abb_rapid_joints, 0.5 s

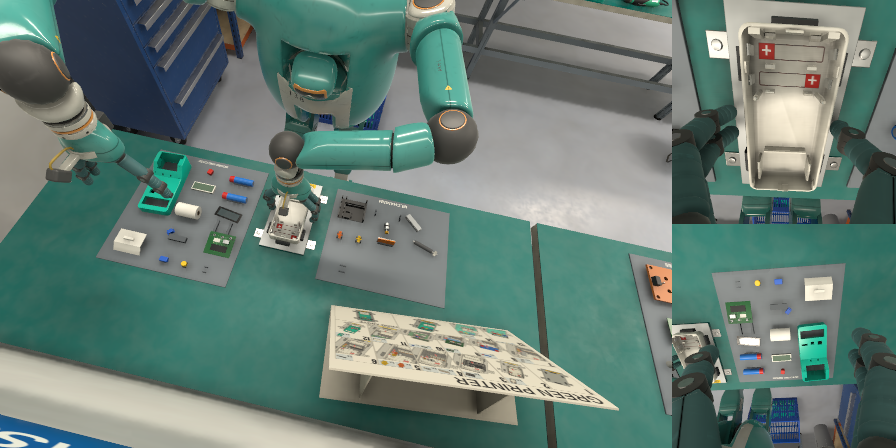R joints 119 68 -89 83 -71 91 -50, 553 -257 234, 0 0 -100, -1 -100 0, 126, tips 0 -75 146, 12 74 147, -12 74 147. L joints 103 38 -88 104 -93 75 -2, 423 15 30, 0 0 -100, 1 -100 0, 92, tips 0 55 145, 12 -54 147, -12 -54 147. Torso joints 441. Base. Camera 815 156 761, -46 -3 -89, -21 98 8
T_ROB_R: MoveAbsJ [118.7,68.1,-89.0,82.7,-71.0,90.5,-50.4], vmax, fine, tool0;
T_ROB_R: g_MoveTo 126.1;
T_ROB_R: Set_thumb [0.0,-74.9,145.6];
T_ROB_R: Set_index [11.5,73.7,146.7];
T_ROB_R: Set_middle [-11.5,73.7,146.7];
T_ROB_L: MoveAbsJ [102.6,38.4,-87.6,103.5,-93.3,75.5,-2.4], vmax, fine, tool0;
T_ROB_L: g_MoveTo 91.7;
T_ROB_L: Set_thumb [0.0,55.1,145.4];
T_ROB_L: Set_index [11.5,-53.7,146.7];
T_ROB_L: Set_middle [-11.5,-53.7,146.6];
Set_torso [441.4];
Set_base [0.0,0.0,0.0];

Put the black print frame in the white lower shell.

T_ROB_R: MoveAbsJ [118.8,68.0,-89.0,82.7,-71.0,90.5,-50.3], vmax, fine, tool0;
T_ROB_R: Set_index [11.5,73.6,146.8];
T_ROB_R: Set_middle [-11.5,73.6,146.8];
T_ROB_L: MoveAbsJ [104.5,42.7,-85.9,108.1,-90.8,77.8,-2.1], vmax, fine, tool0;
T_ROB_L: g_MoveTo 62.4;
T_ROB_L: Set_thumb [0.0,41.2,145.5];
T_ROB_L: Set_index [11.5,-37.5,146.7];
T_ROB_L: Set_middle [-11.5,-37.5,146.6];
Set_base [-0.1,-0.1,0.0];
